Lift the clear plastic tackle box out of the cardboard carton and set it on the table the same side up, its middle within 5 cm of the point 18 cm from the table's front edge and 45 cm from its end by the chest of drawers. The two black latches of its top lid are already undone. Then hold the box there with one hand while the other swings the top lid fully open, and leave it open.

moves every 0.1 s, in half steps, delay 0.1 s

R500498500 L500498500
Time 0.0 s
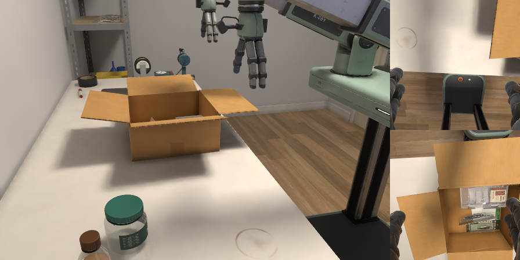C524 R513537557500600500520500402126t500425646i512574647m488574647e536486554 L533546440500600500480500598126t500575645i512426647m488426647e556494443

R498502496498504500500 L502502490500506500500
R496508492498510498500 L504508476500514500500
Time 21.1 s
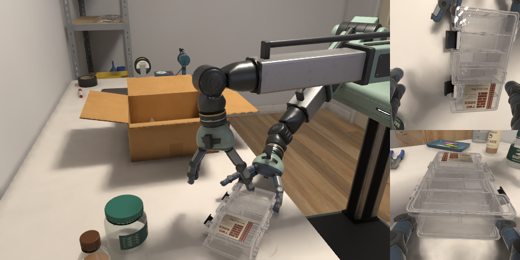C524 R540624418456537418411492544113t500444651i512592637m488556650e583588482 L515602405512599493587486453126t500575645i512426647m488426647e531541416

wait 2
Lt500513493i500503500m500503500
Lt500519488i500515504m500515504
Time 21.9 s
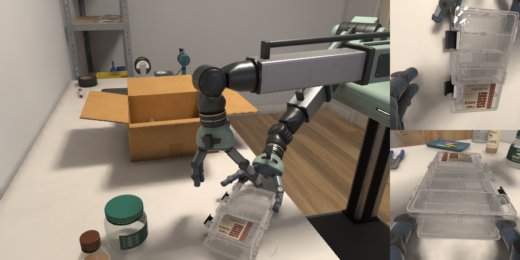C524 R540624418456537418411492544113t500444651i512592637m488556650e583588482 L515602405512599493587486453126t500595633i512448651m488448651e531541416

Li500519500m500519500
Li500519499m500519499
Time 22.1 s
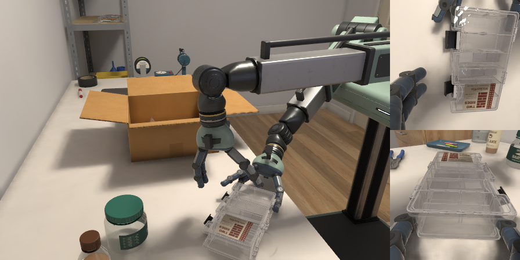C524 R540624418456537418411492544113t500444651i512592637m488556650e583588482 L515602405512599493587486453116t500596632i512462652m488462652e531541416

Li500519498m500519498
Li500519497m500519497
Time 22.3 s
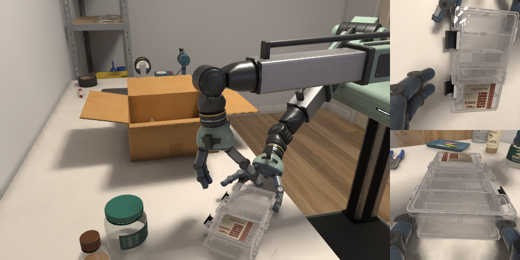C524 R540624418456537418411492544113t500444651i512592637m488556650e583588482 L515602405512599493587486453108t500596632i512470651m488470651e531541416

Li500518496m500518496
Lt500500501i500518495m500518495
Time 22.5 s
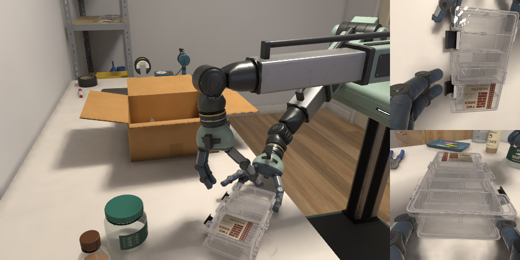C524 R540624418456537418411492544113t500444651i512592637m488556650e583588482 L515602405512599493587486453097t500596632i512482649m488482649e531541416

Li500514495m500514495
Lt500501500
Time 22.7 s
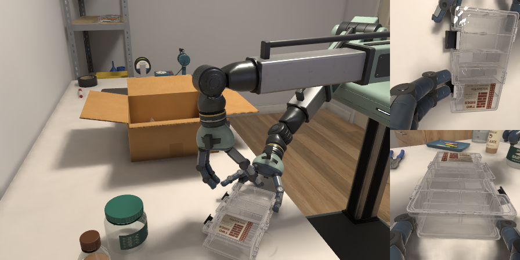C524 R540624418456537418411492544113t500444651i512592637m488556650e583588482 L515602405512599493587486453086t500596633i512493646m488493646e531541416

L500502502t500505496
R500500502 L500518502500500498500
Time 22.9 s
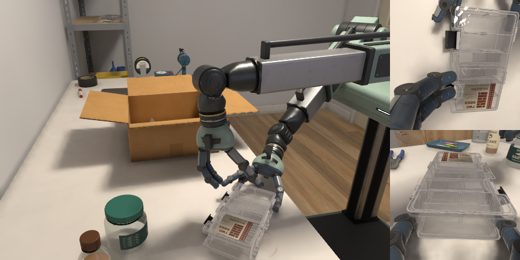C524 R540624418456537418411492544113t500444651i512592637m488556650e583588482 L515602405512599493587486453087t500599631i512495645m488495645e531541416

R500502502 L498538504500500496500
R500504502 L496566506498500494500t500501499
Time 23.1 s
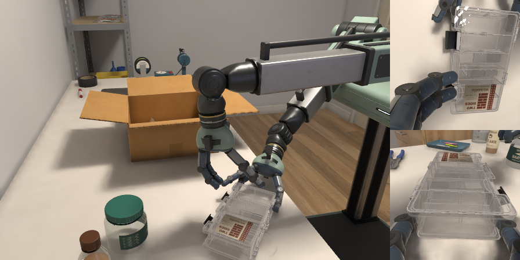C524 R540624418456537418411492544113t500444651i512592637m488556650e583588482 L515605406513599493587485453089t500601629i512495645m488495645e531543417

L494584508496502494500
R500506502 L496590508496502494500t500499501
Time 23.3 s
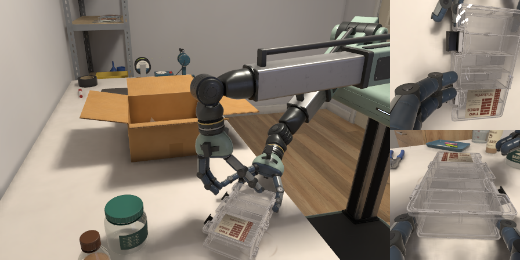C524 R540624418456537418411492544113t500444651i512592637m488556650e583589482 L514610406515599493587484453088t500601629i512495645m488495645e529548417

L498580504t500498502
R500508502 L508558500
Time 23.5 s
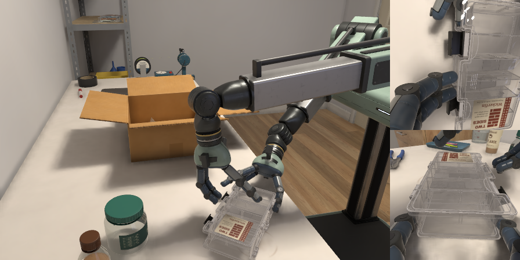C524 R540624418456537418411492544113t500444651i512592637m488556650e583589482 L514619406516598492586482453087t500600630i512495645m488495645e528554418

L516536494500500500500t500499501
L522518490502500504500
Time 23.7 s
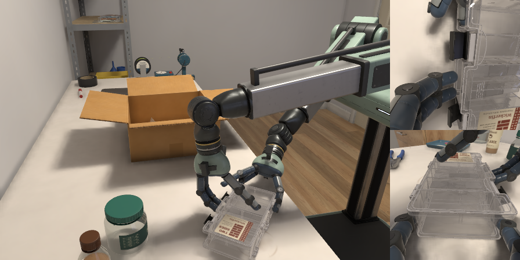C524 R540624418456537418411492544113t500444651i512592637m488556650e583589482 L515621406516598491586482453087t500599631i512495645m488495645e529557418

L522506490506500510500
L516498492510500518500
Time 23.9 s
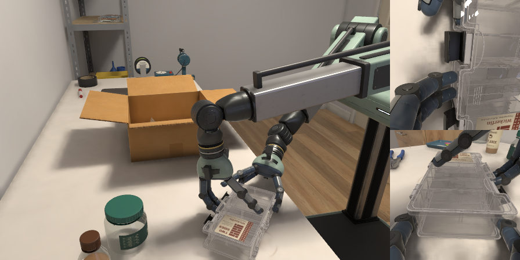C524 R540624418456537418411492544113t500444651i512592637m488557650e583589482 L517622405514599492587484453087t500599631i512495645m488495645e532558417

L510492494512500524500t500501499
L506488496514498526500t500502498
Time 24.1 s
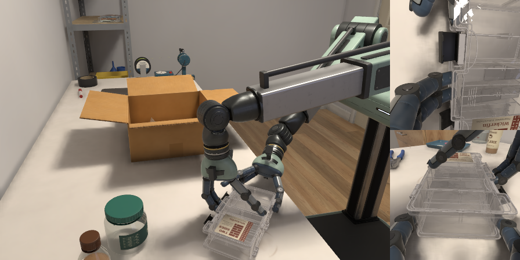C524 R540624418456537418411491544113t500444651i512592637m488556650e583589482 L518621405508600496587491452089t500601629i512495645m488495645e535557415

L504484496514500526500t500503497
L504482496514500526500t500501499i500501499m500501499
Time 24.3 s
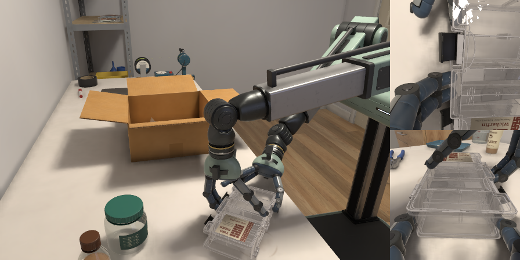C524 R541624418456537418410492544113t500444651i512592637m488556650e583589482 L518620405503600498588496452092t500603627i512494645m488494645e539556414

L504480496514500526500t500497502i500503498m500503498
R498506502 L504478498514500526500t500492507i500506497m500505497
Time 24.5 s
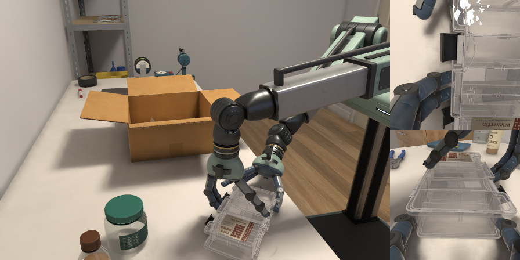C524 R541624417457537418410491543113t500444651i512592637m488556650e583589482 L518619405498600502588503452095t500605625i512492646m488493646e542555412

L504476496514500526500t500487511i500509494m500508495
L506476496514500526500t500484513i500512494m500511494
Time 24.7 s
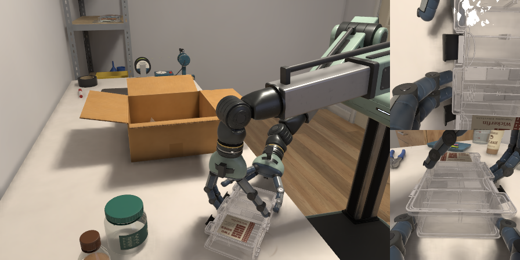C524 R541624417457537418410491543113t500444651i512592637m488556650e583589482 L517617405492600505588509453095t500604626i512492646m488492645e545553411

L506480496514500526500i500515492m500514492
L502486498512500524500t500495504i500499501m500499501
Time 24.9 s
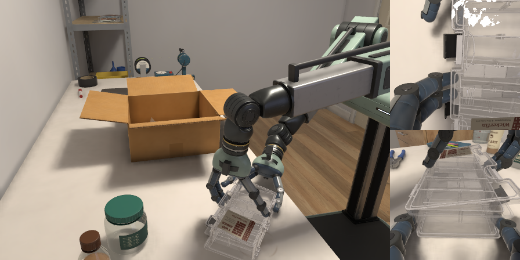C524 R541624417457537418410492543113t500444651i512592637m488556650e583589482 L519614404486599508587516453083t500601629i512502641m488502640e549552409

L500490498512500522500t500493506i500493505m500493505
Lt500489509i500489506m500490506
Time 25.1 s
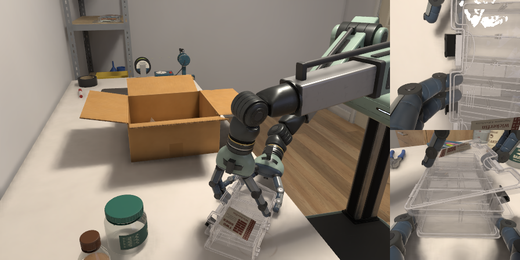C524 R541624417457537418410492543113t500444651i512592637m488556650e583589482 L519613404482598510586520454087t500602628i512498643m488498643e552551408

Lt500486511i500488505m500494503
Lt500484512m500500499
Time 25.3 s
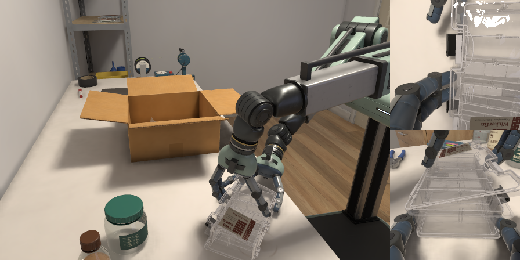C524 R541624417457537418410492543113t500444651i512592637m488556650e583589482 L519613404480597511586523454092t500601629i512491647m488493646e553551407

Lt500483512i500500499m500504497
Li500506498m500508496
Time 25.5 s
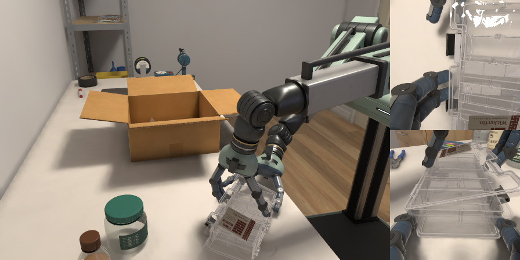C524 R541624418457537418410492544113t500444651i512592637m488556650e583589482 L519612404480597511586522454092t500600630i512489647m488493645e553550407

Lt500485511i500508497m500510495
Lt500487510m500512494
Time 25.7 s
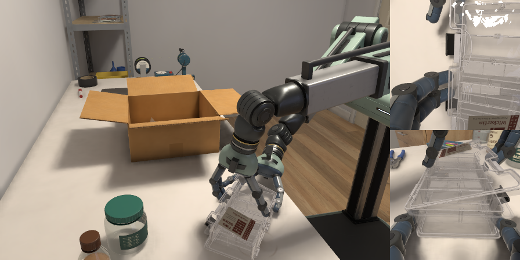C524 R540624418457537418410492544113t500444651i512592637m488556650e583589482 L519612404481597511586522454088t500600630i512493646m488495644e553550407

Lt500488509m500513494
Lt500488509
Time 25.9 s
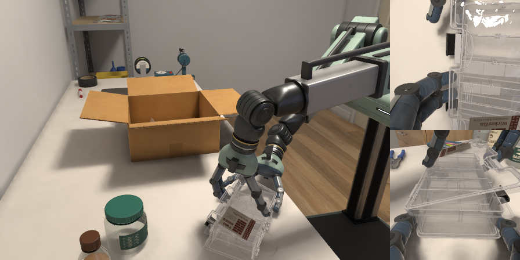C524 R540624418457537418410492544113t500444651i512592637m488556650e583589482 L519612404481598511586522454085t500600630i512495645m488501641e553550407

hold
hold
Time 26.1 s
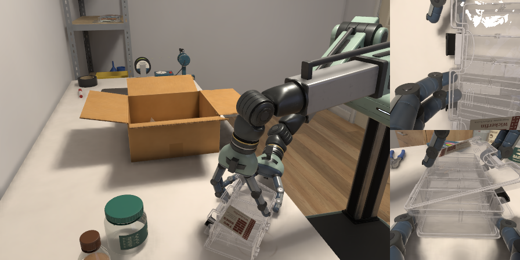C524 R540624418457537418410492544113t500444651i512592637m488556650e583589482 L519612404481598511586522454084t500600630i512495645m488503641e553550407

L506492498502500504500
L518472492500500500500
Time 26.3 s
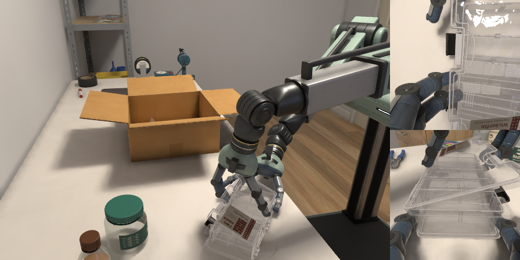C524 R540624418456537418410492544113t500444651i512592637m488556650e583589482 L519612404481598511586522454083t500599631i512495645m488504640e553550407

L536446481498500496500t500499500m500489506
L552426471494500490500t500505495m500483508
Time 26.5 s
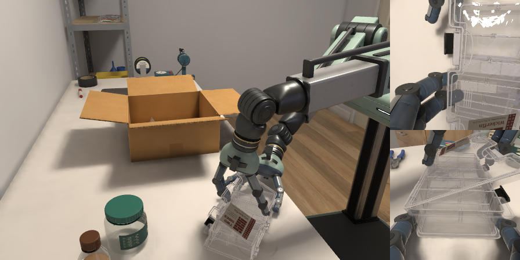C524 R540624418456537418411492544113t500444651i512592637m488556650e583589482 L522608402482598510586520454079t500594635i512495645m488500643e555547407

L567418463492500484500t500508493m500483507
L577420459490500482500t500502498m500491503
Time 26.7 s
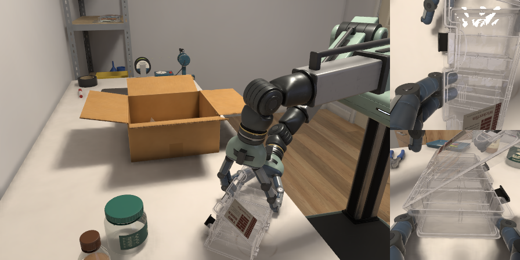C524 R540624418456537418411492544113t500444651i512592637m488556650e583589482 L526603400485599508587517453089t500599630i512495645m488491647e558542406

L587434453490500480500t500500501i500501499m500502498
L595450448490500478500m500506497
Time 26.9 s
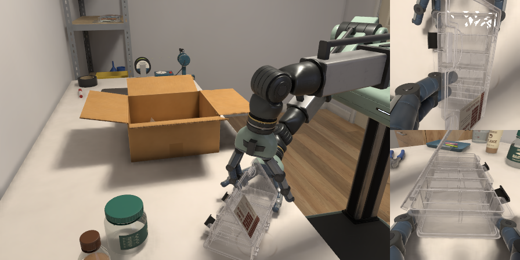C524 R540624418456537418411492544113t500444651i512592637m488556650e583589482 L535596396491599505588510453090t500599630i512496644m488490646e561537404

L601474446490500478500t500501499m500507497
L601496444490500478500
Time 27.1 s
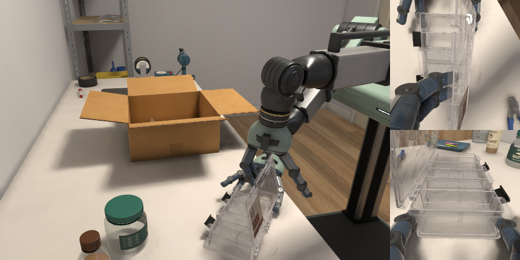C524 R540624418456537418411492544113t500444651i512592637m488556650e583589482 L540594392495600503588505453088t500599631i512496644m488493645e565534402

L597518448490500478500t500500499
L587534453490500480500t500499501
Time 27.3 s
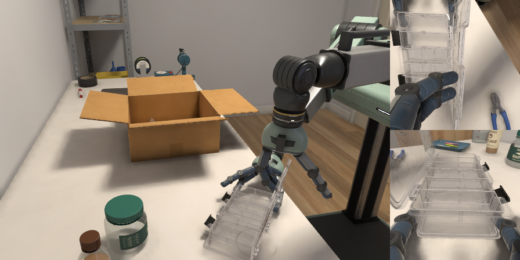C524 R540624418456537418411492544113t500444651i512592637m488556650e583589482 L550596387502600499588498453087t500599630i512496644m488495644e570535400

L573548461490500482500
L560556469492500484500t500498501
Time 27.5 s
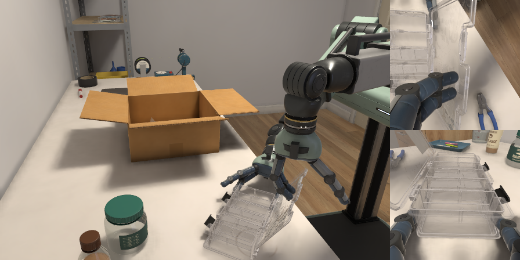C524 R540624418456537418411492544113t500444651i512592637m488556650e583589482 L555599384506600497588494453086t500599631i512496644m488495644e573537399

L548562475494500488500t500499501
L538564479494500490500t500499500
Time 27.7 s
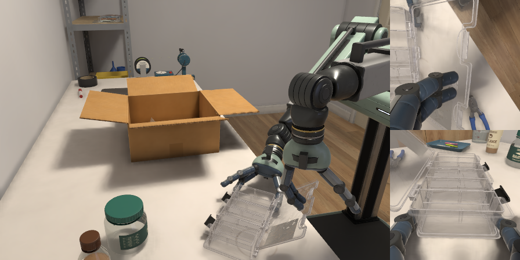C524 R540624418456537418411492544113t500444651i512592637m488556650e583589482 L559603382509599495588489453085t500598631i512496644m488495644e575541398

L530562484t500499501
L524556488t500499500
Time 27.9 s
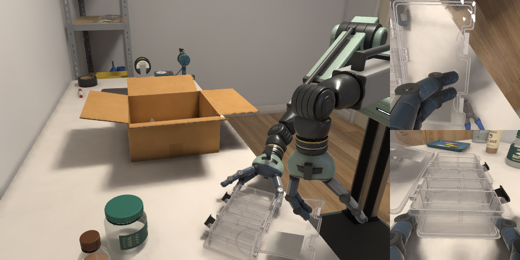C524 R540624418456537418411492544113t500444651i512592637m488556650e583589482 L563610380512599494587487453085t500597632i512496644m488495644e576546398

L516538494
hold
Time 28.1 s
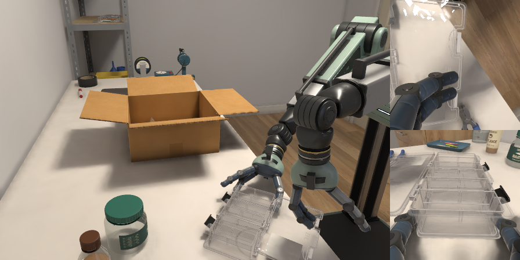C524 R540624418456537418411492544113t500444651i512592637m488556650e583589482 L564613380512599494587486453084t500597632i512496644m488495644e577549397

L502508500
Lt500499501
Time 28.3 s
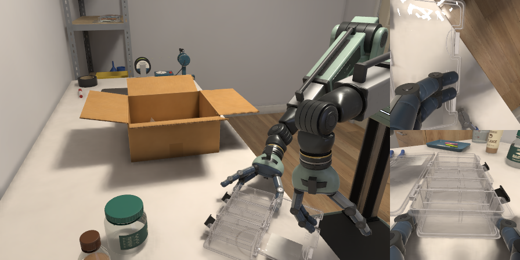C524 R540624418456537418411492544113t500444651i512592637m488556650e583589482 L564613380512599494587486453084t500597631i512496644m488495644e577550397

Lt500498502
hold
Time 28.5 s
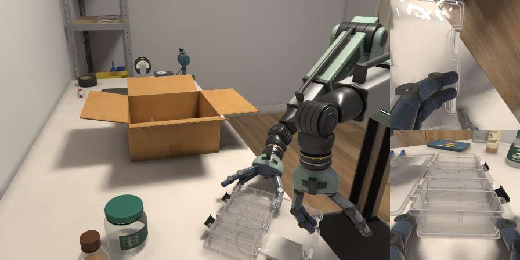C524 R540624418456537418411492544113t500444651i512592637m488556650e583589482 L564613380512599494587486453083t500596632i512496644m488495644e577550397

Lt500500501
Lt500501499
Lt500502498
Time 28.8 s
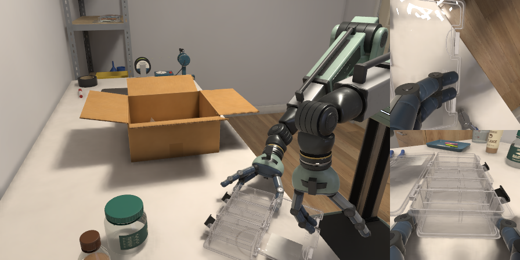C524 R540624418456537418411492544113t500444651i512592637m488556650e583589482 L564613380512599494587486453083t500596633i512496644m488495644e577550397

L498500500t500503498
Lt500501499
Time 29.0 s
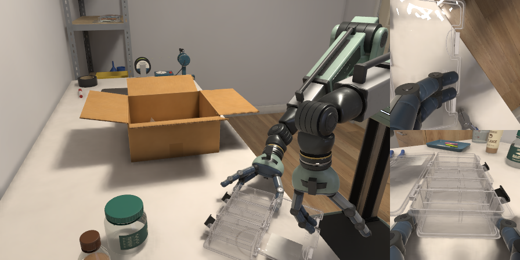C524 R540624418456537418411492544113t500444651i512592637m488556650e583589482 L564614380512599494587486453086t500598631i512496644m488495644e577550397

Lt500501500
Lt500501499
Lt500501499
hold
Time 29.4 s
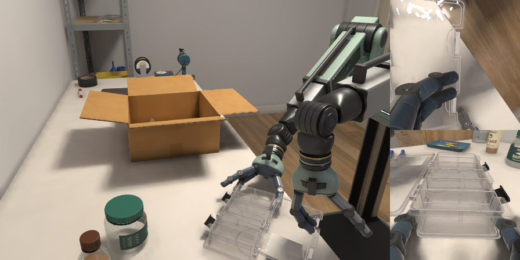C524 R540624418456537418411492544113t500444651i512592637m488556650e583589482 L564614380512599494587486453086t500599631i512496644m488495644e577550397

Lt500499500
R500504500t500506501m500491501 L498496500t500499501
R500500500t500501500m500500501 L498490498t500499501
R500498500t500498500m500502500 L496478494t500499501
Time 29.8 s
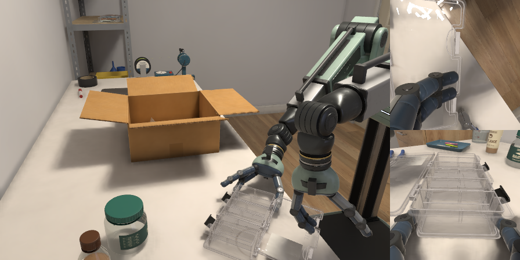C524 R541624418456537418411492544114t500444651i512592637m488557650e583589482 L564613379512599494587486453085t500598631i512496644m488495644e577550397

Rt500497501m500502501 L494462490
R502496508 L492446488
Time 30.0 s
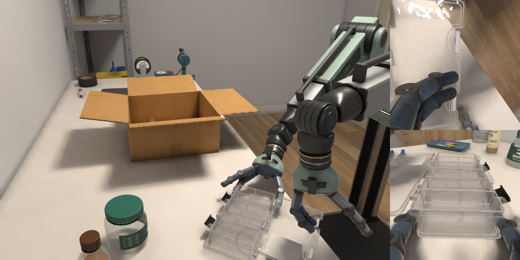C524 R541624418456537418411492544117t500441651i512592637m488559650e583589482 L563611379512599494587486453085t500597632i512496644m488495644e577548397

R508494518 L490432484
R517488534502500500500 L490426482
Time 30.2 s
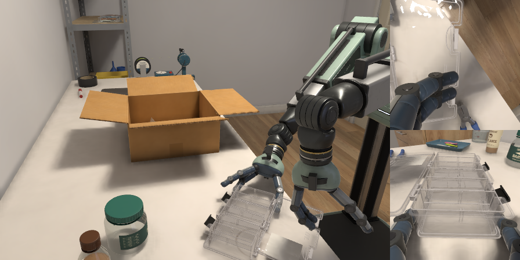C524 R541624418456537418411492544118t500440651i512592637m488560651e584588483 L563608378512599494587486453084t500597632i512496644m488495644e576544396

R525480548504500498500 L490420480t500501499
R527466550510500496500t500494498i500494504m500507499 L490426482
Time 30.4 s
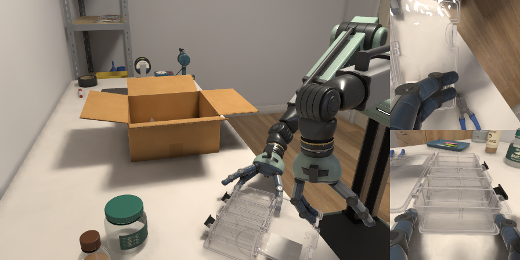C524 R542623421456538419411491544118t500440652i512592637m488559651e586587485 L562602377512599494587486453084t500597632i512496644m488495644e575539394

R523448538516500490500t500490496i500488506m500511497 L492438484
R514434526522500488500t500488495i500486507m500511496 L494450488
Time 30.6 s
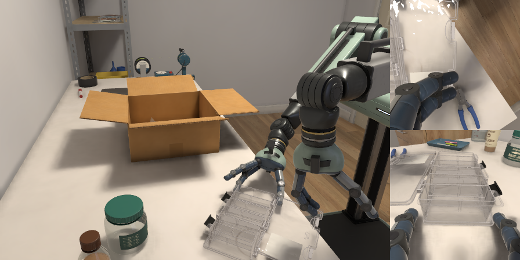C524 R544621425457540419410492544121t500438651i512590639m488563651e588582488 L561596375512599494587487453085t500598631i512496644m488495644e574535393

R508426518526500486500t500490496i500489506m500508497 L494460490
R504426516526500488500i500493504m500505498 L496468492
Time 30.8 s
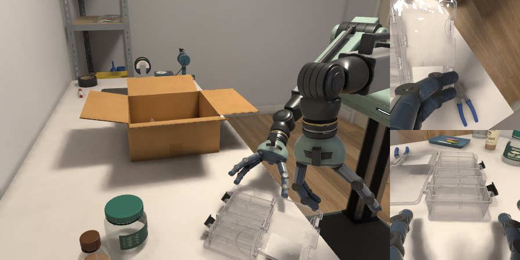C524 R546614426459548422410492543126t500429647i512579644m488570648e588574488 L561592374512599494587486453085t500598631i512496644m488495644e574532392

R502434516524502488500m500503499 L496476494
R500456512518502492500t500498499i500497501m500502499 L498484496
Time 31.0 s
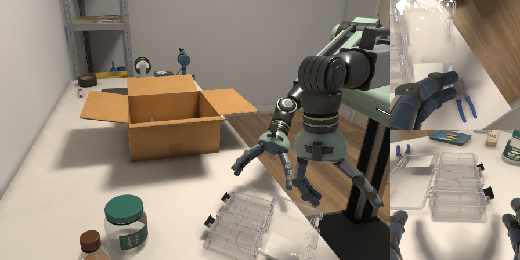C524 R546610427461553425410493542126t500427646i512577646m488572647e588567488 L560590373512599494587486453085t500598631i512496644m488495644e574530391

R500476508
Ri500499500
